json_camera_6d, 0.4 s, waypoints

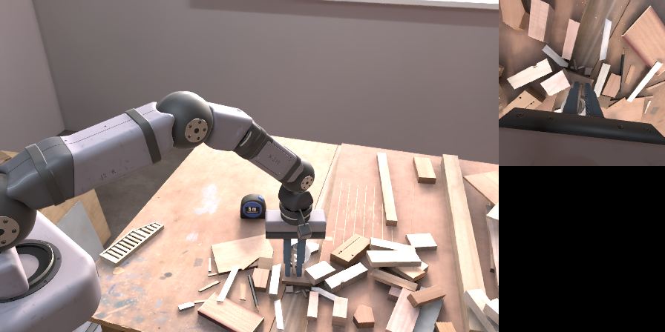R 103 244 1121, 2 83 56, -100 0 4, 15. Camera 832, -2 -85 -53
{"arm": {"position": [0.103, 0.244, 1.121], "rotation": [-0.028, 0.561, -0.827, -0.999, 0.005, 0.037], "gripper": 0.015}}

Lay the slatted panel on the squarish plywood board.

{"arm": {"position": [0.103, 0.244, 1.121], "rotation": [-0.028, 0.561, -0.827, -0.999, 0.005, 0.037], "gripper": 0.020}}
